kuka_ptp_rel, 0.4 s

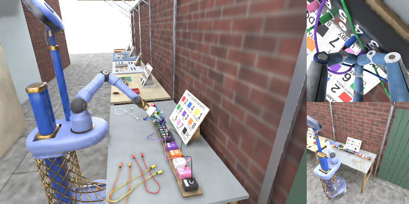R joints -62 64 -55 108 -16 -5 -32, 652 77 920, 72 -32 -62, 14 93 -33, 2, tips 0 -9 132, 6 3 130, -7 7 133. Torso joints 577. Base. Camera 344 -1199 1618, 17 91 -38, 98 -19 -2

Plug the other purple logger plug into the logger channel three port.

GRIP(15.8)
SET_thumb({thumb_x 0.0, thumb_y -3.9, thumb_z 1.3})
SET_index({index_x 4.8, index_y 2.2, index_z 2.5})
SET_middle({middle_x -6.4, middle_y 2.9, middle_z 2.4})
